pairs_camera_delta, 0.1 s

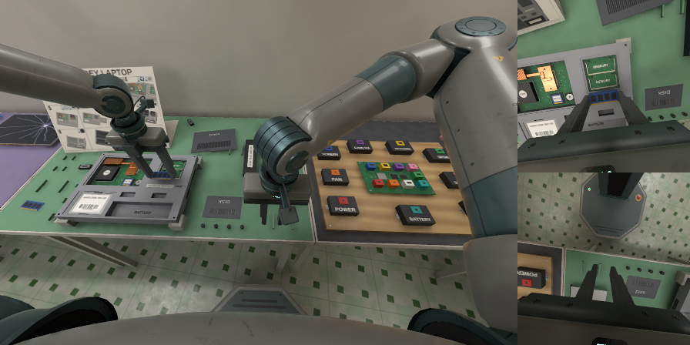R 35 121 488, 0 62 79, -100 -3 2, 30. L -310 3 595, 0 63 78, 100 3 -3, 66. Base. Camera 560, 0 -62 -78

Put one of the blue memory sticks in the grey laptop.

R: position x=+48 y=-48 z=+13 rotation rx=+0.0 ry=+0.1 rz=-0.1 | L: position x=+5 y=-14 z=+29 rotation rx=+0.4 ry=+0.1 rz=-0.1 grip=-12 | base forward=+0 left=+0 turn_left=+0.0
